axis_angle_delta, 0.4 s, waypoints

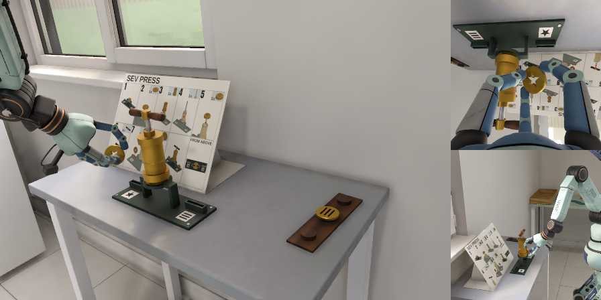R 441 226 144, 63 -20 -75, 59 75 29, 35, tips 0 -8 146, 31 16 149, -30 15 148. Base. Camera -107 -400 470, 79 47 -39, 48 -88 -8

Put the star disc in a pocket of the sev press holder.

position: 4.8 2.6 -5.2; rotation: 0.57 -0.20 -0.80 33.1; gripper: 2.0; index: -0.7 -0.1 -0.1; middle: 0.5 -0.1 -0.1
base: 0.0 0.0 0.0
